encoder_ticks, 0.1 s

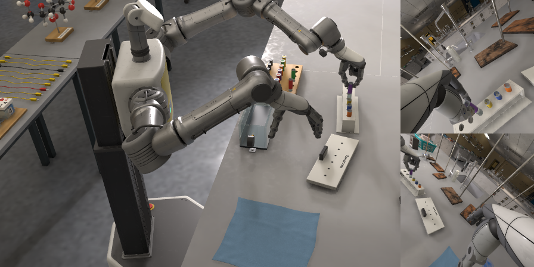R joints 100 107 -72 90 -76 79 -172, 521 -499 303, 0 0 -100, 100 0 0, 104, tips 9 -10 133, 25 112 135, 7 113 135, -11 113 131. L joints 110 31 -102 73 90 -48 53, 810 -25 126, 0 0 -100, -95 30 0, 3, tips 16 -37 134, 17 -63 135, 7 -48 68, -11 -46 60. Torso joints 642. Base. Camera 331 -1611 1184, -5 79 -61, 100 -1 -9
3181,3264,1227,3072,1179,2951,93,104,9,-10,133,25,112,135,7,113,135,-11,113,131,3297,2398,889,2873,3072,1500,2652,3,16,-37,134,17,-63,135,7,-48,68,-11,-46,60,642,0,0,2048

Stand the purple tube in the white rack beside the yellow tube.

3181,3263,1227,3072,1179,2951,93,104,9,-10,133,25,112,135,7,113,135,-11,113,131,3283,2397,880,2887,3047,1515,2676,0,18,-50,130,20,-49,130,7,-48,68,-11,-46,60,642,0,0,2048
